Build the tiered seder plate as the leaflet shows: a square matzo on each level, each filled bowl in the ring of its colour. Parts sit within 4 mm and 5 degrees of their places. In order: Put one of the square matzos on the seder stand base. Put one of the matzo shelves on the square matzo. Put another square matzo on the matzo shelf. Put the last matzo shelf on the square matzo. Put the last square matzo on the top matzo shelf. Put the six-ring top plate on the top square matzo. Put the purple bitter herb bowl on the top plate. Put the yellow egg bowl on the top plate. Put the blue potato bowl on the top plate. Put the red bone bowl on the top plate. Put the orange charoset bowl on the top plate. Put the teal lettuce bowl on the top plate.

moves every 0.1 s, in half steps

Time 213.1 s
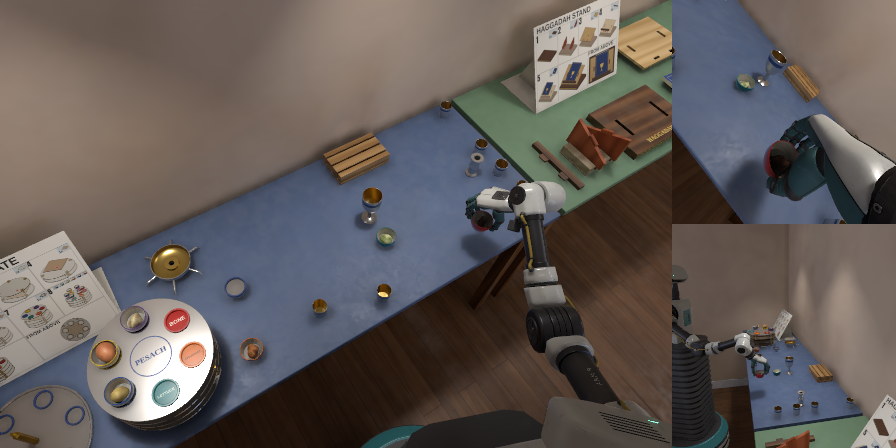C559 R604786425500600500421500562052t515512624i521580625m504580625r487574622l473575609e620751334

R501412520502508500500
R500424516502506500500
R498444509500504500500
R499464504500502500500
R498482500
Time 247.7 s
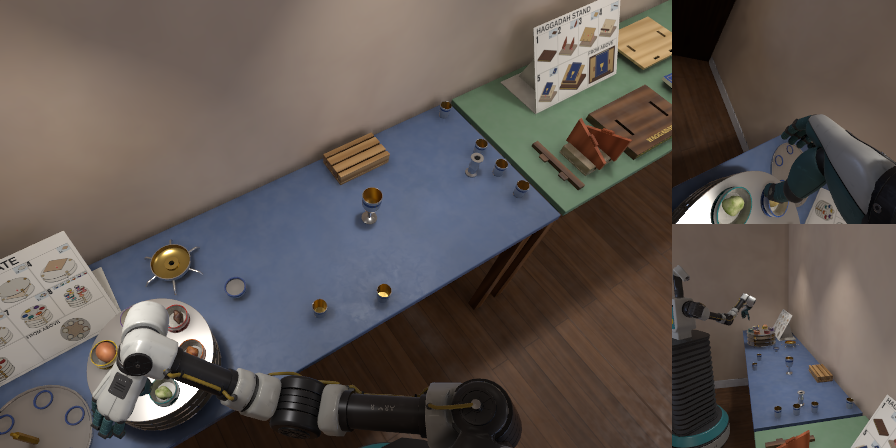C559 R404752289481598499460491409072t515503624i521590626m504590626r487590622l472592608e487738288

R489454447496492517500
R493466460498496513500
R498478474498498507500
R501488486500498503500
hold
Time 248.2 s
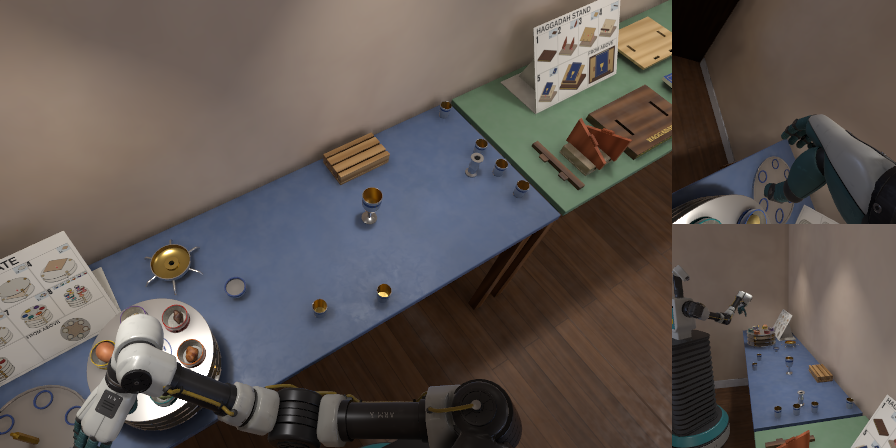C559 R402745281472596496465486407072t515503624i521590626m504590626r487590622l472592608e486737284

hold
hold
hold
hold
hold
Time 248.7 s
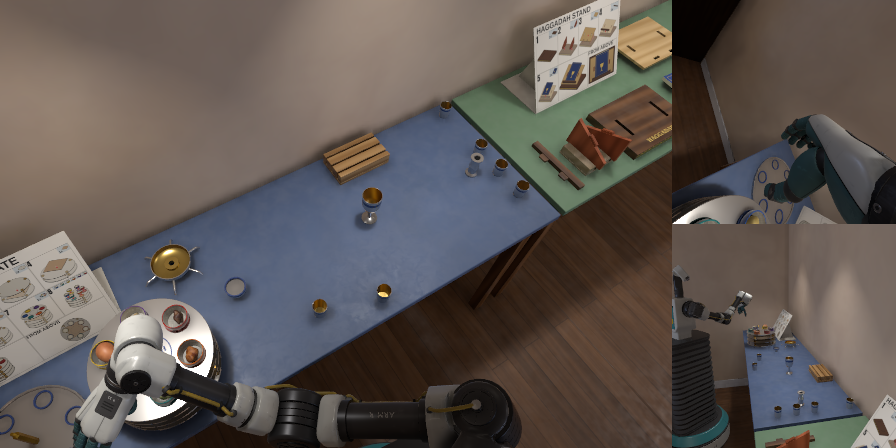C559 R401745280472596496466486407072t515503624i521590626m504590626r487590622l472592608e486737284

hold
hold
hold
hold
hold
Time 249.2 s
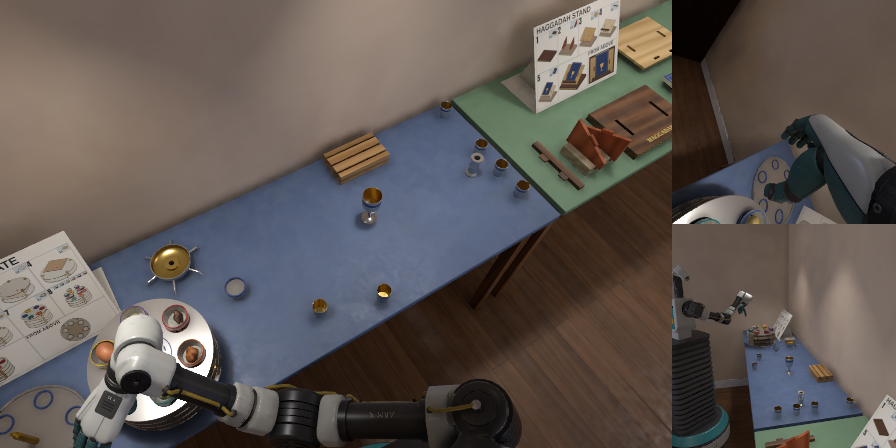C559 R401745280472596496466486407072t515503624i521590626m504590626r487590622l472592608e486737284

done
